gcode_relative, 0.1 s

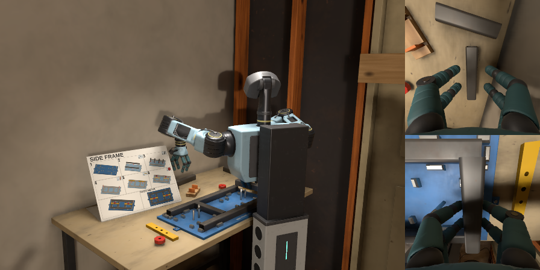R 233 -42 923, 0 -1 -100, 41 -91 0, 25, tips 18 -20 130, 19 21 131, -19 21 131, -19 -21 131. L 572 221 946, 0 0 -100, 86 51 0, 42, tips 18 29 131, 19 -29 131, -19 -29 131, -19 30 131. Base. Camera -1319 858 1531, 91 -37 -19, -38 -93 1

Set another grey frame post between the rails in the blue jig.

T1 G91 G1 X-0.2 Y-0.4 Z-1.3 A0.0 B0.0 C0.0 S9.9
T2 G91 G1 X0.0 Y0.0 Z0.0 A0.0 B0.0 C0.0 S42.4
